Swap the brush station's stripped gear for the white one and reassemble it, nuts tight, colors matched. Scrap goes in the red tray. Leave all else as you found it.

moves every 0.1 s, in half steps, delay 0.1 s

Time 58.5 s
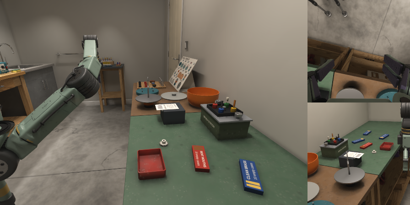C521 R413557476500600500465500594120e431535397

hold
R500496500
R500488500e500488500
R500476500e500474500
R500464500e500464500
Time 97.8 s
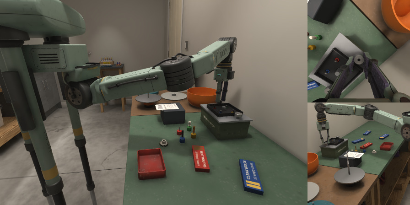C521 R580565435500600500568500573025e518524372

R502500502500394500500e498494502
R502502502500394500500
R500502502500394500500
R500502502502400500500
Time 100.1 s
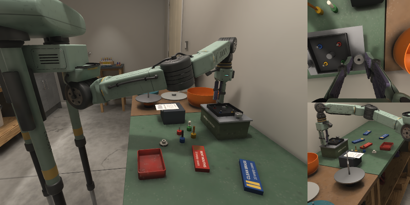C521 R580565435500600500511500599034e518523373

R500500500500606500500
R500500500500606500500
R500500500500608500500
R500500500500608498500
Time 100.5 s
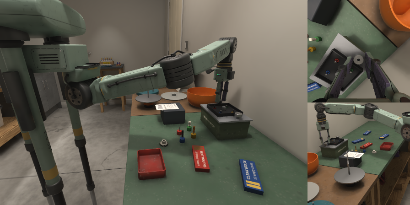C521 R580565435500600500577500563034e517521373

R500500500500608498500
R500500500502606500500
R500500500502606500500
R500500500500606500500e494480503
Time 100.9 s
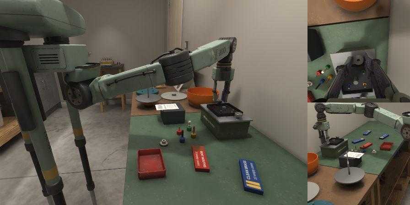C521 R580565435500600500599500490034e517519372

R500498502500608500500
R500498500500606500500
R500500500500606500500
R500500500500604500500
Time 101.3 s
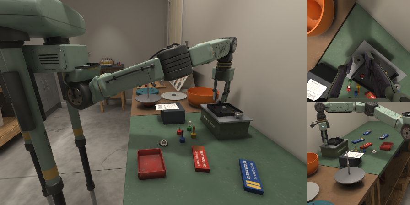C521 R580565435500600500563500422034e516515373

R500500500500606500500
R500500500500608500500
R500500500500608500500
R500500500500606500500
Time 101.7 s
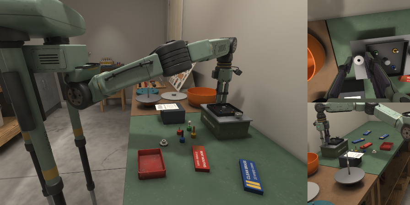C521 R580565435500600500490500401034e515512374

R500500500500608500500e500496502
R500498500500606500500e502504498
R500500500500608500500
R500500500500606500500e498494502
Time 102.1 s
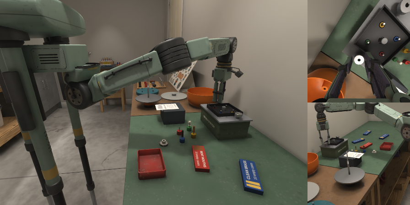C521 R580565435500600500423500437034e514511374

R500500500500606500500e502506498
R500500500500598500500
R500502500500564500500
R500500500
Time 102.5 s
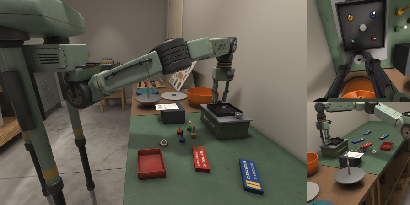C521 R580565435500600500400500508034e514511374

hold
R500500500500500500484
hold
hold
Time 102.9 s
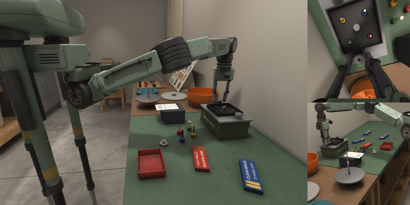C521 R580565435500600500402500519033e514510374

hold
hold
hold
R500500500500492500500
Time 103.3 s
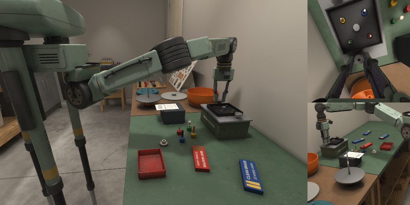C521 R580565435500600500402500519026e514510374

R500500500500456500490
R500500500500416500500
R500500500500396500500
R500500500500394500500
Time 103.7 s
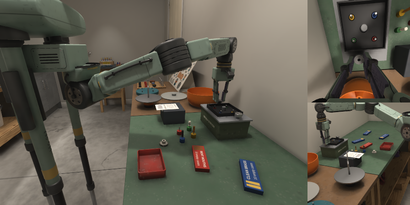C521 R580565435500600500400500497025e515512374

R500500500500390500500
R500500498500390500500
R502500498500394500500
R502500500500394500500
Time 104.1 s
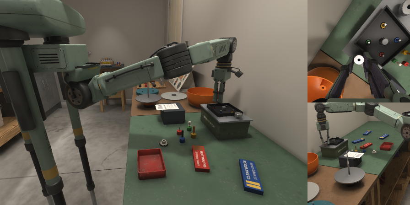C521 R580565435500600500432500427025e516515373

R502500500500394500500
R502500500500392500500
R502500500500392500500
R502500500500392500500
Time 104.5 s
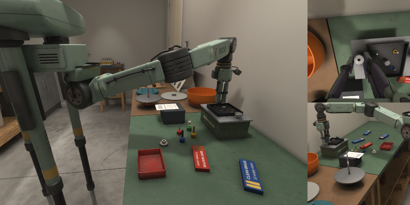C521 R580565435500600500513500401025e516517373

R502500500500394500500
R504500500502392500500
R504500500502390500500
R504500500502394500500
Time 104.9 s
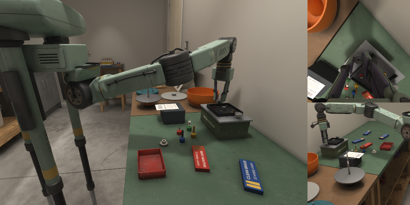C521 R580565435500600500580500440025e517520373

R502500502502392500500
R502500502502392500500
R502500502500390500500
R502500502500392500500
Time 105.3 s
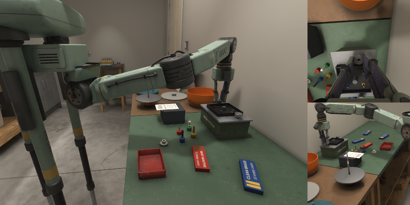C521 R580565435500600500600500505025e517522372

R502500502500392500500
R502500502500394500500
R502500502500390500500
R502500502500390500500
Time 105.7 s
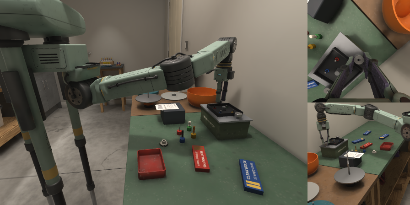C521 R580565435500600500559500581025e518523372

R500500502500394500500
R500500502500392500500
R500500502500394500500
R500500502500402500500
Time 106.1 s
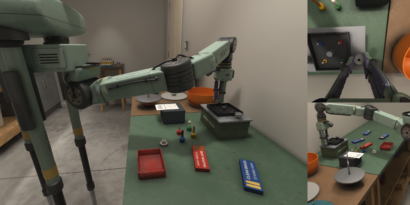C521 R580565435500600500493500600025e518525372

R500500502500436500500
hold
hold
hold
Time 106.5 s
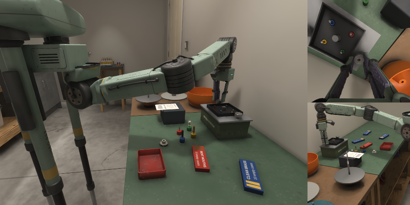C521 R580565435500600500439500580025e518525373

R500500500500500500510
R500500500500500500509
hold
hold
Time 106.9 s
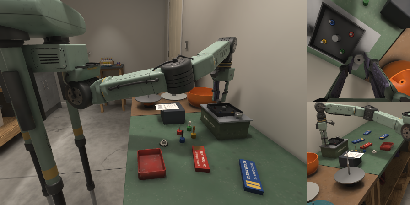C521 R580565435500600500439500579032e518525373

R500500500500524500500
R500500500500566500500
R500500500500596500500e498486502
R500500500500604500500e494478499
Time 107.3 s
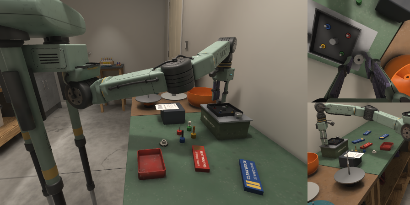C521 R580565435500600500459500591034e518525373

R500500498500606500500
R500500500502608500500
R500500500500606500500
R500500500500606500500
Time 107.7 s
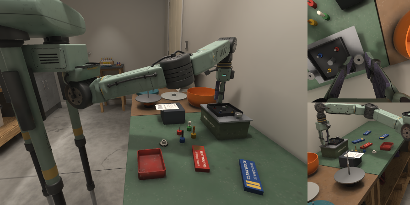C521 R580565435500600500525500597034e517521372

R500500500500606500500
R500500500500606500500
R500498500502606500500
R500500500500606500500
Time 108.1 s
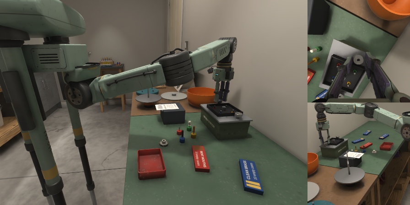C521 R580565435500600500591500542034e517519373

R500500500500606500500
R500500502500606500500
R500500500500606500500
R500500500500606500500
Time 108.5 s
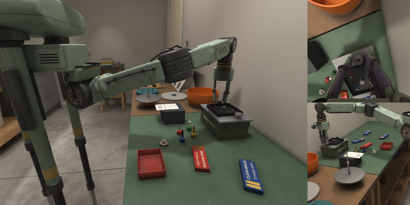C521 R580565435500600500594500466034e516517373

R500500500500606500500
R500500500500606500500e498494500
R500498500500606500500
R500500500500606500500
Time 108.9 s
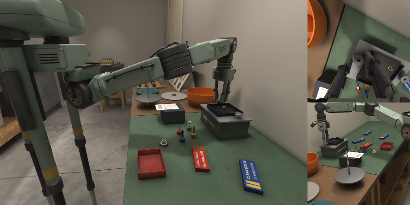C521 R580565435500600500543500410034e516515373

R500500500500606500500
R500500500500606500500
R500500500500606500500
R500500500500606500500
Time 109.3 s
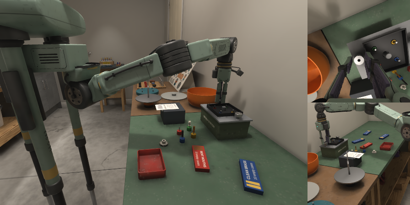C521 R580565435500600500466500406034e515512374

R500500500500606500500e498494502
R500498500500606500500e500502500
R500500500500606500500e502510496
R500500500500606500500
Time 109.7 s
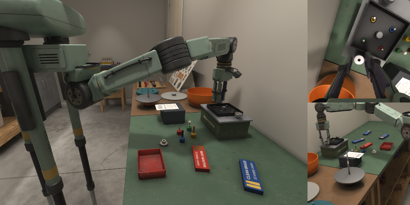C521 R580565435500600500414500449034e514510374

R500500500500582500500
R500500500500540500500
R500500500500510500500
R500500500
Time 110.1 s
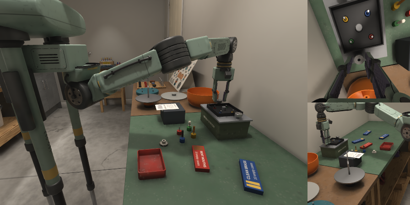C521 R580565435500600500401500513034e514510374

R500500500500500500484
hold
hold
hold
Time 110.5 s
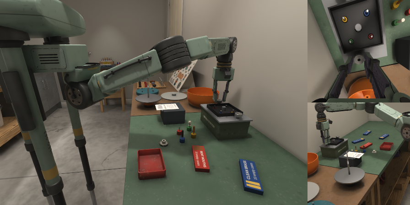C521 R580565435500600500401500514028e514510374

hold
hold
hold
R500500500500500500490
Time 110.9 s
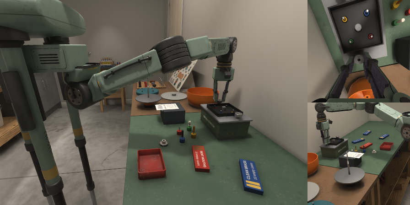C521 R580565435500600500401500514025e514510374

R500500500500476500500
R500500500500434500500
R500500500500404500500
R500500500500394500500
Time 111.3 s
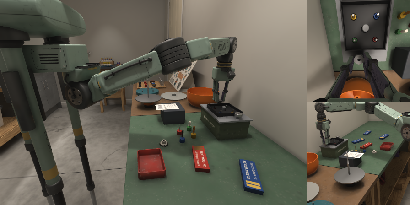C521 R580565435500600500400500492025e514511374

R500500500500396500500
R500500498500394500500
R502500498500392500500
R502500500500394500500
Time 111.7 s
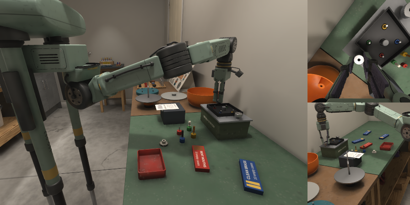C521 R580565435500600500442500418025e515514373

R502500500500392498500
R502500500500394498500
R502500500500392500500
R502500500500392500500
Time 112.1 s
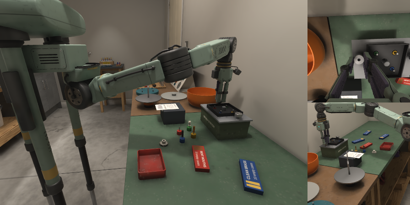C521 R580565435500600500518500402025e516517373

R504500500500394498500
R504500500502394498500
R504500500502394500500
R504500500500394500500
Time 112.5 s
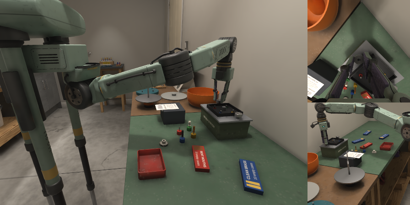C521 R580565435500600500576500435025e517519372

R502500502500392500500
R502500502502392500500
R502500502502394500500
R502500502502394500500
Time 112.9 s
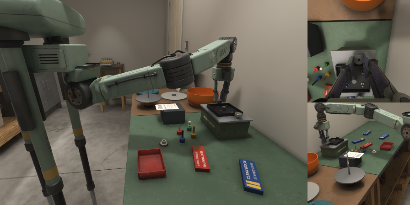C521 R580565435500600500598500517025e517521373

R502500502500394500500
R502500502500392500500
R502500502502392500500
R500502502502394500500
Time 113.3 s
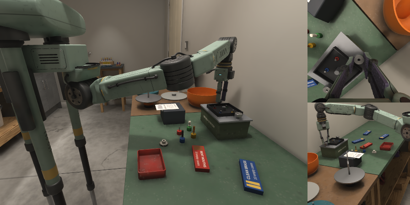C521 R580565435500600500557500582025e518523373

R500502502500394500500
R500502502500392500500
R500502502502392500500
R500502502500394500500
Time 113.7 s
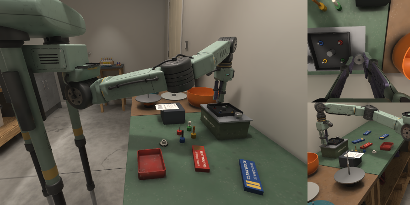C521 R580565435500600500482500598025e518524373

R500502502500418500500
R500502502502460500500
R500502500500488500500
hold
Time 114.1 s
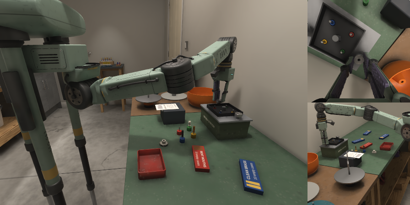C521 R580565435500600500439500579025e518525373

hold
R500502500500500500510
R500502500500500500509
hold
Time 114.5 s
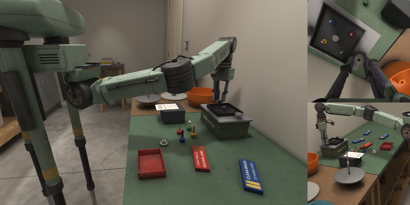C521 R580565435500600500439500579029e518525373

hold
R500498500500524500500
R500498500500566500500
R500500502500596500500
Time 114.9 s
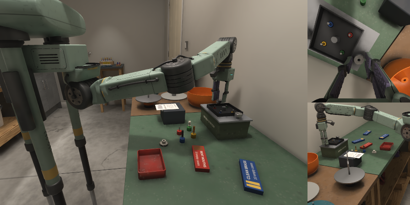C521 R580565435500600500450500586034e518525373

R500500500500606500500
R500500500500606500500
R500500498500608500500
R500500500500606500500e500500500
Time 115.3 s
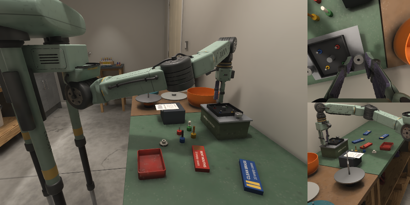C521 R580565435500600500525500597034e518524373

R500500500500604500500
R500500500500604500500
R500500500500606500500
R500500500500606500500
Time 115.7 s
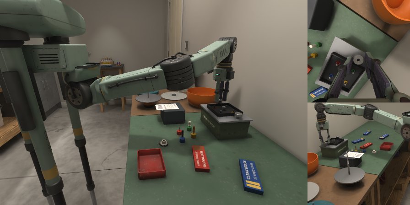C521 R580565435500600500586500552034e518523373

R500500500500606498500
R500498500500606498500
R498498500500606500500
R500500500502606500500
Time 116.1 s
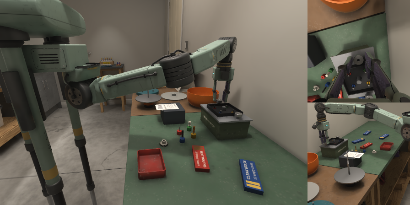C521 R580565435500600500597500476034e517521373

R500502500500606500500
R500500500500586500484
R500498502500540500500
R500500500
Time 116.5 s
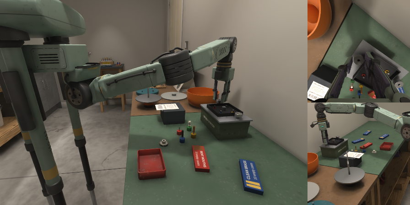C521 R580565435500600500562500422032e517519373

hold
hold
R500500500500500500500
hold
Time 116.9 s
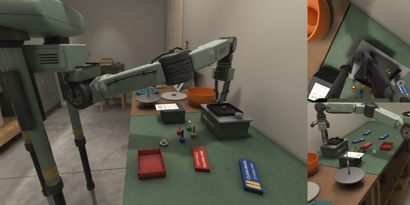C521 R580565435500600500561500421026e517519373

R500500500500500500490
R500500498500476500500
R500500498500434500500
R500500500500402500500
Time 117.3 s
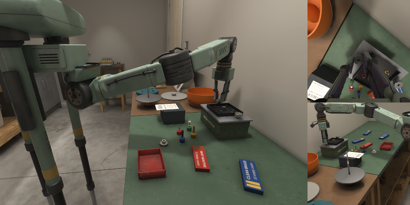C521 R580565435500600500571500429026e517519373

R502500500500392500500
R502500500500392500500
R502500500500392500500
R502500500500392500500
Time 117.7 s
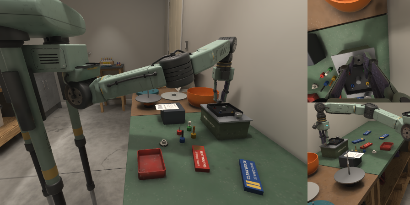C521 R580565435500600500600500490026e517521373

R502500500500392500500
R502500500502390500500
R502500500502390500500
R502500500500388500500
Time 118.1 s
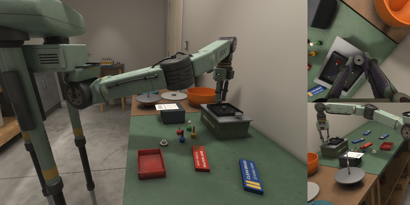C521 R580565435499600500570500571026e518523373

R502498500500386498500
R502496502502390500500
R502494502502386500500
R502494502500412498500
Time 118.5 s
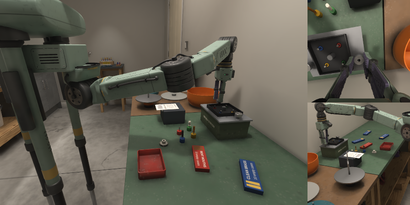C521 R580564435499600500495500600025e518524373

R500496502500458498500
R500498500500488500500
hold
hold
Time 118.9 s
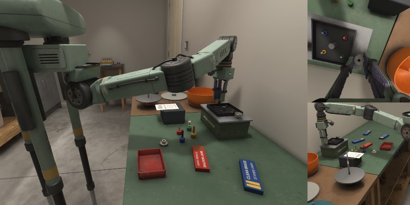C521 R580564435500600500466500594025e518524373

R500476500500510500500
R496456498500522500500
R473454491500546498500e481458478
R445470480500568500500e472458449
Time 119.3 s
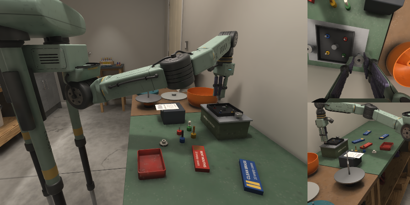C521 R579558435500600500477500597025e518522374

R422484468500580500500
R410496466502584502500
R403502462500588502500
R401504463500588504500
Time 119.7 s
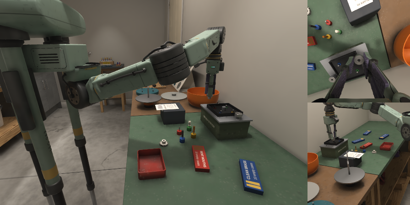C521 R563555428501600500536499593025e511515360

R401506463500588504500e450488429
R401512462502590502500
R403518462500588502500
R401522462500590502500
